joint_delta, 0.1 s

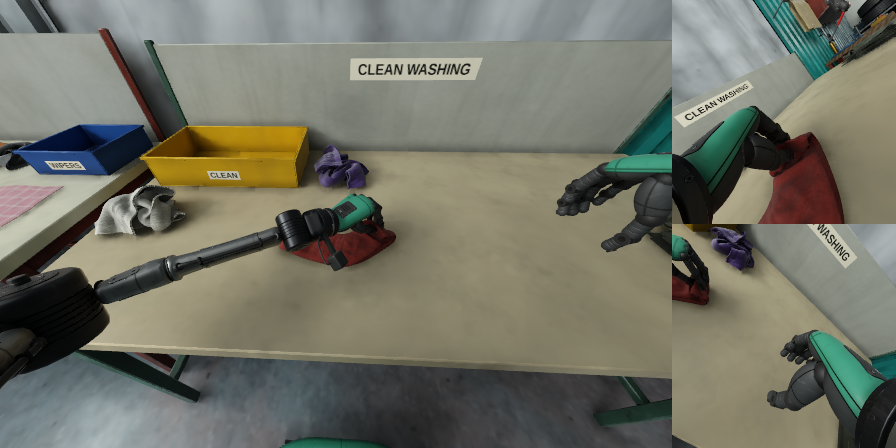R joints 50 112 -28 127 98 -55 23, 440 -359 1001, 0 1 -100, 100 10 0, 59, tips 15 10 124, 21 84 126, 4 84 126, -12 85 122, -28 87 109. L joints 69 37 -76 99 32 -14 33, 580 -71 855, 37 -51 -78, -48 61 -63, 2, tips 14 -37 126, 22 -54 127, 3 -54 127, -13 -48 122, -28 -49 109. Torso joints 184. Base. Head 3 32. Camera 177 5 1234, 73 4 -68, 5 -100 -1

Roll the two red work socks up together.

R500500500500500500500499t500500500i500500500m500500500r500500500 L495500504500495501499498t503477491i498514495m501508496r500500500l500500500 B500500500
